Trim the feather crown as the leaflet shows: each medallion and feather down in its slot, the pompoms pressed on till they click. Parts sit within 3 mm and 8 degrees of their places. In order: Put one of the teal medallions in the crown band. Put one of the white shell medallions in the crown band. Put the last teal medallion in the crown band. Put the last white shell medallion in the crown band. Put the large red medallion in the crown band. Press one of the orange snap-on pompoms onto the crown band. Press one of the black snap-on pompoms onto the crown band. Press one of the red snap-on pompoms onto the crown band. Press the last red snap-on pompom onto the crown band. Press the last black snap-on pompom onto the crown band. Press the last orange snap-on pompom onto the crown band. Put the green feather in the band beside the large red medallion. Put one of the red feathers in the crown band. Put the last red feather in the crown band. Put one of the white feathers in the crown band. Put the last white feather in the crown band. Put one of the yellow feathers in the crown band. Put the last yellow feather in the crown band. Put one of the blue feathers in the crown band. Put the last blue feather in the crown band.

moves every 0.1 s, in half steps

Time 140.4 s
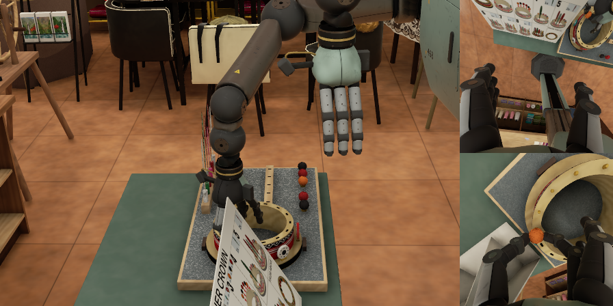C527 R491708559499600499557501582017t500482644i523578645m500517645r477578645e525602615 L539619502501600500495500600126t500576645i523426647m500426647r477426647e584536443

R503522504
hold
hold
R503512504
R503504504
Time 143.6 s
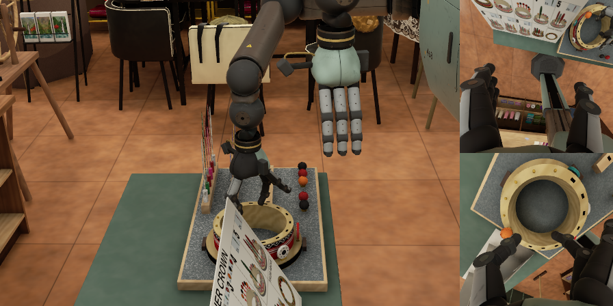C527 R503700574499600499578501563050t500465645i523602629m500533646r477600632e526598635 L539619502501600501495500600126t500576645i523426647m500426647r477426647e584537443

R565518579501536498500
R565518579501538498500
R564518576500538500500e530508577
R566520577500536500500e535510575
R564520576501536498500
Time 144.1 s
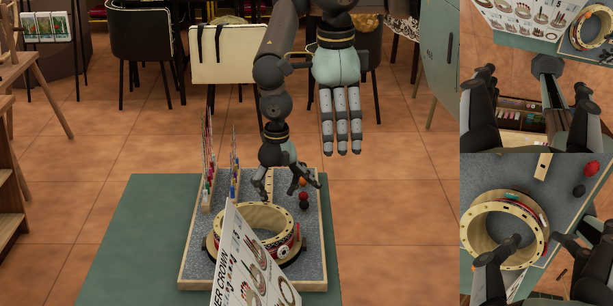C527 R519704593499600500594501535050t500465645i523602629m500533646r477600632e534601657 L539619502501600500495500600126t500576645i523426647m500426647r477426647e584537443

R564520576501536498500
R564522576501536498500
R558526571500534500500
R552534561500532500500
R539536545500526500500
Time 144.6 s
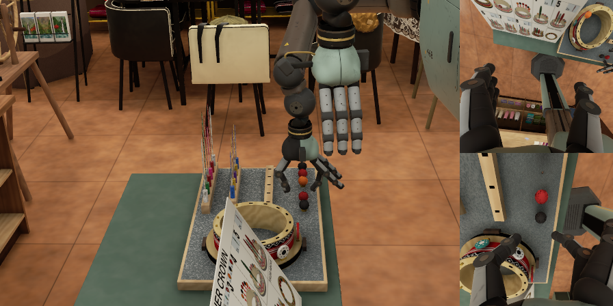C527 R536712614500600500600500500050t500465645i523602629m500533646r477600632e548606676 L539619503501600500495500600126t500576645i523426647m500426647r477426647e584537443

R523536525500518500500
R511528513501512498500
R503512504
R501502498500502500500
hold
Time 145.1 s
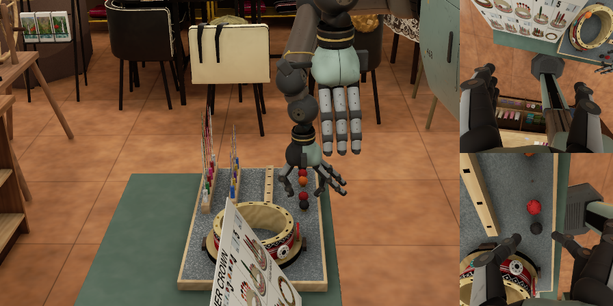C527 R537717616500600500600500492050t500465645i523602629m500533646r477600632e551609679 L539619503501600500495500600126t500576645i523426647m500426647r477426647e584536443

hold
hold
hold
R501498498
hold
R501498498
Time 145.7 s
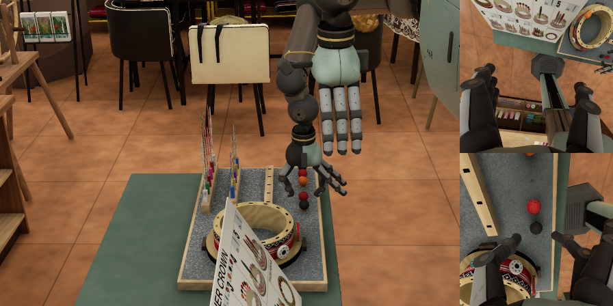C527 R537717616500600500600500492050t500465645i523602629m500533646r477600632e551609678 L539619503501600500495500600126t500576645i523426647m500426647r477426647e584536443

hold
hold
R502512501t500501500m500499500r500503497
R502526501t500505500m500495500
R502532501t500508500m500492500
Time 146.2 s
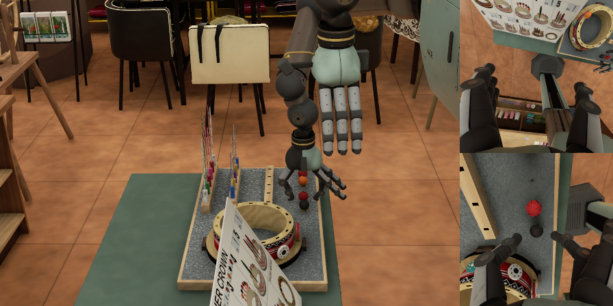C527 R537720616500600500600500492048t500466645i523602629m500532646r477599632e551611678 L539619503501600500495500600126t500576645i523426647m500426647r477426647e584536443

R501530498t500511500m500489500e494512490
R501520498t500512500m500488500e493506492
R503510499t500511500m500488500
Rt500503500m500496499r500503497
Rt500510497i500496503m500485494r500501499
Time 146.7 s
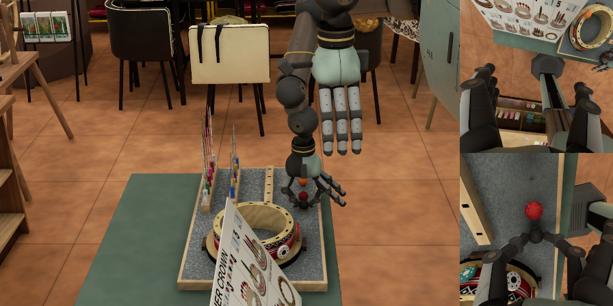C527 R537725616500600500600500492022t500479645i523602629m500519646r477599633e550613676 L539619503501600500495500600126t500576645i523426647m500426647r477426647e584537443

Rt500518492i500494505m500471486r500499501
Rt500525488i500494505m500465480r500496503
Ri500494505m500466481r500495504
Rt500525489i500494505m500465481r500494504
R502496501t500519493i500493505m500472487r500493505
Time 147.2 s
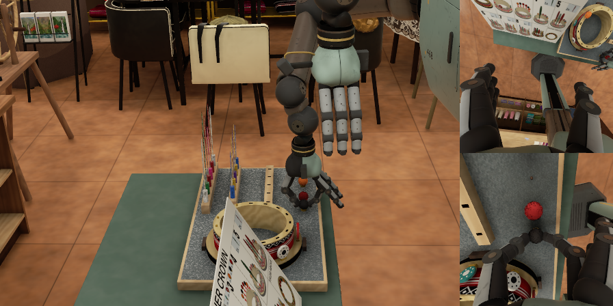C527 R537725616500600500600500492018t500481644i523593637m500516645r477592638e550613677 L539619503501600500495500600126t500576645i523426647m500426647r477426647e584537443

R500478500500498500500t500513496i500493504m500481493r500494504
R499460497500494500500t500510497i500493504m500484494r500494504
R494450490502490501500i500493504r500497502
R487446482502488501500i500493504
R477448470500488500500t500512495i500493504m500481492
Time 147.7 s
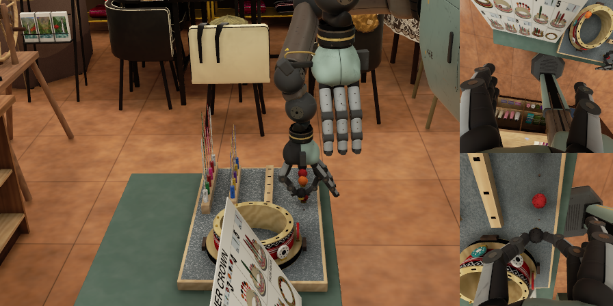C527 R535714613500600500600500500019t500480644i523582643m500517646r477586642e549608676 L539619503501600500495500600126t500576645i523426647m500426647r477426647e584537443

R468456463500486500500t500511496m500483493
R458460451500482500500i500497501r500501499
R448462439500482500500
R441468431500480500500i500499500r500500499e448476428
R434472423500478500500i500499500r500497501e448478419
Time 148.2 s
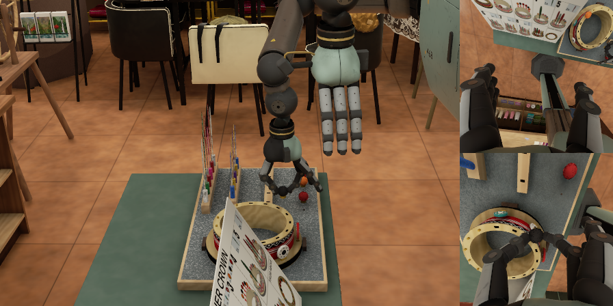C527 R521704597500600500599500517019t500481644i523578645m500517646r477586641e538602664 L539619503501600500495500600126t500576645i523426647m500426647r477426647e584536443

R431474421500476500500r500495502
R432478424500476500500r500494503
R426480425499476502500r500494503
R425482427499478502500
R424486433500478500500e477478407
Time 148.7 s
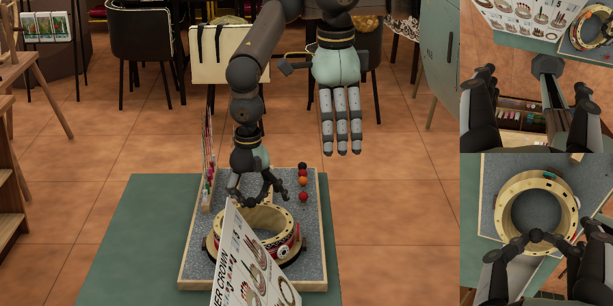C527 R500699576500600500592500538019t500481644i523577645m500517646r477579645e528599640 L539619502501600500495500600126t500576645i523426647m500426647r477426647e584536443

R423490440499478502500e478472403
R427496450499482502500t500512495m500481492e489486413
R443504463499486502500t500515494m500477490e491500426
R464514479499488502500t500513495m500479491r500499500e497512449
R482520491t500511496m500483493e500520470
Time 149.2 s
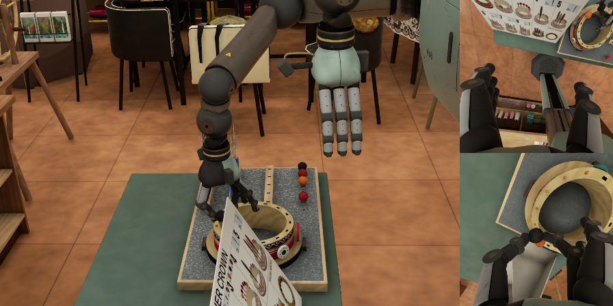C527 R484701566500600500586499552019t500481644i523577645m500517646r477577645e525596619 L539619502501600500495500600126t500576645i523426647m500426647r477426647e584536443

R496516500499498502500e500514487
hold
hold
hold
hold
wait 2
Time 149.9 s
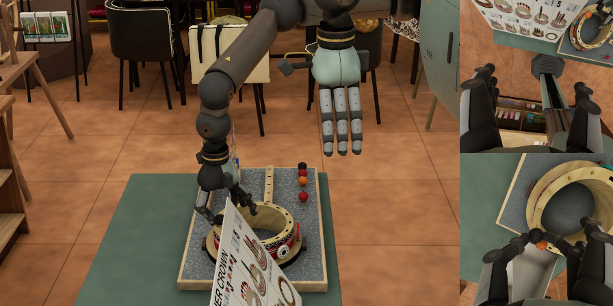C527 R484703565500600500585500552019t500481644i523577645m500517646r477577645e525597618 L539619502501600500495500600126t500576645i523426647m500426647r477426647e584537443

R503498504
hold
hold
hold
R505508503
R506514501
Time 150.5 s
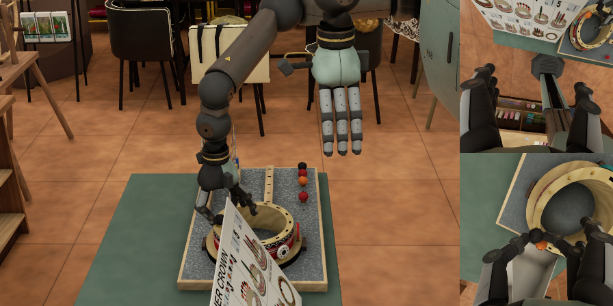C527 R484703566500600500585500552019t500481644i523577645m500517646r477577645e525598618 L539619502501600500495500600126t500576645i523426647m500426647r477426647e584537443

R504516500
R504512502
R504510502
R502508501
R502506501
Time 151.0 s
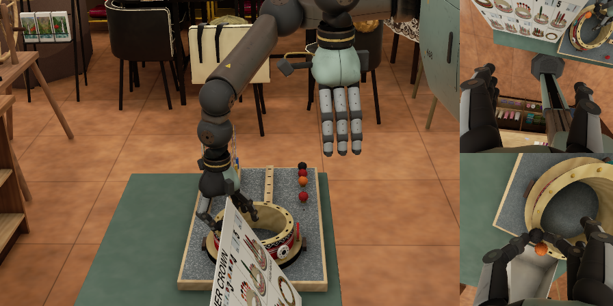C527 R484707566500600500585500552019t500481644i523577645m500517646r477577645e525600617 L539619502501600500495500600126t500576645i523426647m500426647r477426647e584537443

R504506502
R503506504
R503504504
Rt500512496m500481493
Rt500514494m500478490
Rt500517493m500474488
